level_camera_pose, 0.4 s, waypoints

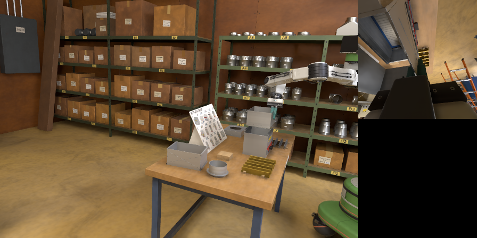R 629 345 1661, -17 93 -34, 88 -1 -47, 6. Base. Camera 604, 1 22 97, 100 -4 0
R657586665483593466588499453006 B500500500

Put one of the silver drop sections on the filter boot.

R655587663483593467588500453000
